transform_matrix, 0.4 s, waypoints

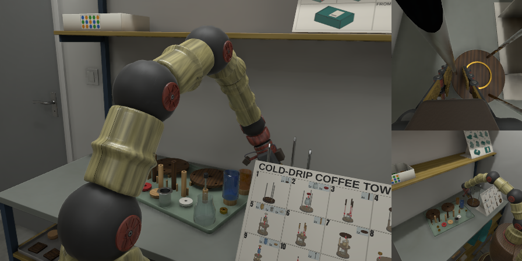R 641 -371 889, -9 -50 -86, -98 19 -1, 30. Base. Camera -361 -225 1397, 94 17 -28, 19 -98 2
matrix: -0.163 -0.982 -0.090 0.641 -0.843 0.186 -0.504 -0.371 0.512 -0.006 -0.859 0.889; gripper: 0.030
base: 0.000 0.000 0.000

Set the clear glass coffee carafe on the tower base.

matrix: -0.139 -0.987 -0.075 0.646 -0.858 0.158 -0.489 -0.333 0.495 -0.004 -0.869 0.963; gripper: 0.067
